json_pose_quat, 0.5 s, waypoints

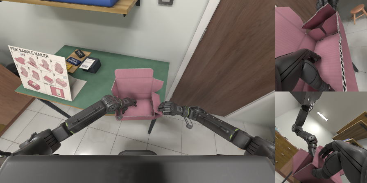R 371 -139 852, 12 86 -50, 6 50 87, 40, tips 13 12 104, 18 65 105, 4 65 105, -10 61 102, -23 62 92. L 416 52 792, 2 -2 -100, -59 81 -3, 81, tips 12 12 103, 17 -87 105, 3 -89 104, -11 -90 102, -24 -88 86. Base. Head 0 56. Camera 120 -1 1438, 56 0 -83, 0 -100 0
{"right": {"position": [0.371, -0.139, 0.852], "rotation": [0.036, 0.058, 0.864, 0.498], "gripper": 0.040, "thumb": [0.013, 0.012, 0.104], "index": [0.018, 0.065, 0.105], "middle": [0.004, 0.065, 0.105], "ring": [-0.010, 0.061, 0.102], "little": [-0.023, 0.062, 0.092]}, "left": {"position": [0.416, 0.052, 0.792], "rotation": [0.007, -0.311, 0.950, -0.011], "gripper": 0.081, "thumb": [0.012, 0.012, 0.103], "index": [0.017, -0.087, 0.105], "middle": [0.003, -0.089, 0.104], "ring": [-0.011, -0.090, 0.102], "little": [-0.024, -0.088, 0.086]}, "base": [0.000, 0.000, 0.000], "head": [0.001, 0.980]}

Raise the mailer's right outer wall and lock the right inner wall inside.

{"right": {"position": [0.379, -0.121, 0.862], "rotation": [0.023, 0.041, 0.882, 0.468], "gripper": 0.063, "thumb": [0.012, 0.000, 0.104], "index": [0.018, 0.078, 0.105], "middle": [0.004, 0.078, 0.105], "ring": [-0.010, 0.076, 0.102], "little": [-0.023, 0.077, 0.091]}, "left": {"position": [0.415, 0.054, 0.781], "rotation": [0.002, -0.310, 0.951, -0.003], "thumb": [0.012, 0.009, 0.104], "index": [0.018, -0.088, 0.105], "middle": [0.003, -0.089, 0.105], "little": [-0.024, -0.087, 0.085]}}
